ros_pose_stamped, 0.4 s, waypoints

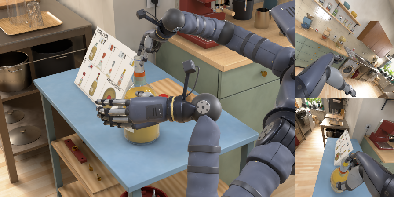R 614 -116 1140, 38 22 -90, 51 -86 1, 47, tips 15 4 124, 15 89 125, 6 44 74, -10 41 65, -21 39 59. L 458 351 1245, 86 -45 -22, -48 -87 -10, 96, tips 15 12 123, 21 -106 124, 4 -106 125, -13 -107 122, -28 -104 102. Base. Camera -15 1232 1799, 36 -80 -49, -92 -40 -3
right_pose: {position: {x: 0.6140, y: -0.1159, z: 1.1397}, orientation: {x: -0.939, y: -0.258, z: -0.220, w: 0.057}}
right_gripper: {position: 0.0469}
right_thumb: {thumb_x: 0.0149, thumb_y: 0.0043, thumb_z: 0.1240}
right_index: {index_x: 0.0152, index_y: 0.0887, index_z: 0.1253}
right_middle: {middle_x: 0.0060, middle_y: 0.0437, middle_z: 0.0740}
right_ring: {ring_x: -0.0102, ring_y: 0.0407, ring_z: 0.0653}
right_little: {little_x: -0.0214, little_y: 0.0389, little_z: 0.0593}
left_pose: {position: {x: 0.4576, y: 0.3508, z: 1.2449}, orientation: {x: 0.747, y: -0.227, z: 0.614, w: 0.116}}
left_gripper: {position: 0.0960}
left_thumb: {thumb_x: 0.0150, thumb_y: 0.0120, thumb_z: 0.1231}
left_index: {index_x: 0.0211, index_y: -0.1056, index_z: 0.1242}
left_middle: {middle_x: 0.0040, middle_y: -0.1062, middle_z: 0.1253}
left_ring: {ring_x: -0.0126, ring_y: -0.1069, ring_z: 0.1215}
left_little: {little_x: -0.0282, little_y: -0.1044, little_z: 0.1022}
base: {forward: 0.0000, left: 0.0000, turn_left: 0.000}

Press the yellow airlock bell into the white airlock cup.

right_pose: {position: {x: 0.6132, y: -0.1142, z: 1.1233}, orientation: {x: -0.942, y: -0.258, z: -0.207, w: 0.055}}
right_thumb: {thumb_x: 0.0149, thumb_y: 0.0046, thumb_z: 0.1238}
right_index: {index_x: 0.0152, index_y: 0.0888, index_z: 0.1253}
right_middle: {middle_x: 0.0060, middle_y: 0.0437, middle_z: 0.0741}
right_ring: {ring_x: -0.0102, ring_y: 0.0407, ring_z: 0.0651}
right_little: {little_x: -0.0215, little_y: 0.0396, little_z: 0.0586}
left_pose: {position: {x: 0.4573, y: 0.3502, z: 1.2451}, orientation: {x: 0.747, y: -0.227, z: 0.614, w: 0.116}}
